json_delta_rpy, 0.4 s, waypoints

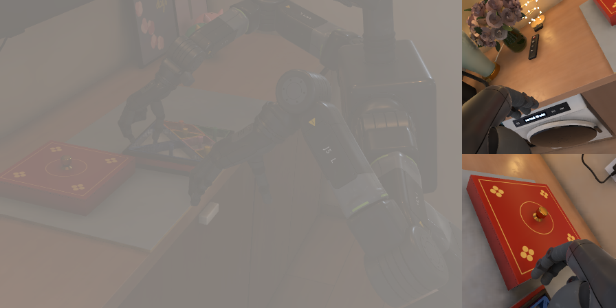R 567 -165 100, 0 1 -100, 94 33 1, 41, tips 15 19 124, 24 75 125, 6 76 125, -10 41 63, -21 40 58. L 325 377 242, 0 0 -100, -100 0 0, 96, tips 15 12 123, 21 -106 124, 4 -106 125, -13 -107 122, -28 -104 102. Base. Camera 281 1496 837, 4 -91 -42, -100 -6 4

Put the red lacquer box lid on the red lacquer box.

{"right": {"position": {"x": 139.3, "y": 81.5, "z": -0.7}, "rotation": {"roll": -0.8, "pitch": -0.1, "yaw": -16.4}, "thumb": {"thumb_x": 0.1, "thumb_y": -0.3, "thumb_z": 0.0}, "index": {"index_x": 0.0, "index_y": 0.1, "index_z": 0.0}, "middle": {"middle_x": -0.1, "middle_y": 0.3, "middle_z": -0.7}, "ring": {"ring_x": 0.0, "ring_y": -0.9, "ring_z": 3.3}, "little": {"little_x": -0.2, "little_y": 0.0, "little_z": 1.1}}, "left": {"position": {"x": 0.7, "y": 0.4, "z": -0.1}, "rotation": {"roll": -0.1, "pitch": 0.0, "yaw": 0.0}}, "base": {"forward": 0.0, "left": -0.3, "turn_left": 0.0}}
